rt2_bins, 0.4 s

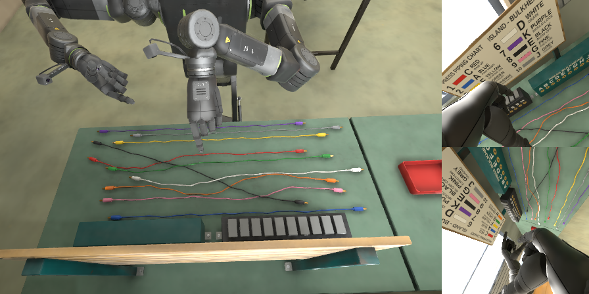R 414 -226 418, 60 65 47, 19 46 -87, 72, tips 15 -12 123, 15 105 124, 6 43 75, -10 40 66, -21 39 60. L 503 -19 339, 0 0 -100, -100 0 0, 72, tips 15 12 123, 15 -105 124, 6 -44 74, -10 -40 67, -21 -39 60. Base. Camera 832 32 809, -50 -1 -87, 4 100 -3

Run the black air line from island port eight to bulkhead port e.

0 153 50 121 241 229 54 65 128 128 128 128 128 128 128 128 128 128 128 128 128 128 128 128 128 128 128 128 128 64 128 128 128 128 128 128 128 128 128 128 128 128 128 128 128 128 128 128
